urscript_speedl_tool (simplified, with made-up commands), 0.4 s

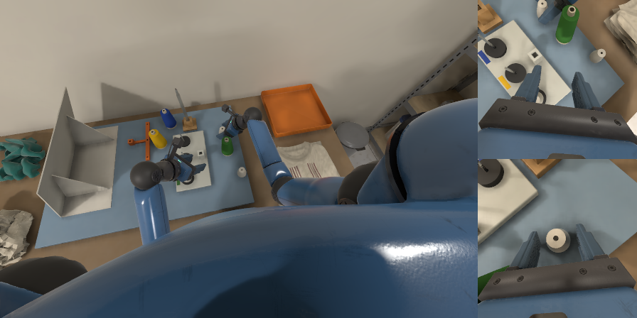R -75 753 509, -61 77 21, 33 0 94, 63. L -157 624 279, 37 78 51, 81 1 -59, 54. Base. Camera 792, 1 90 43, 100 -1 0

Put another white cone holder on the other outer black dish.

right: speedl(in_tool([0.000, 0.000, 0.000, 0.00, 0.00, 0.00]), a=5)
right: rq_move(161)
left: speedl(in_tool([0.016, 0.014, 0.001, 0.00, 0.02, 0.00]), a=5)
left: rq_move(108)
set_base([0.000, 0.000, 0.000])
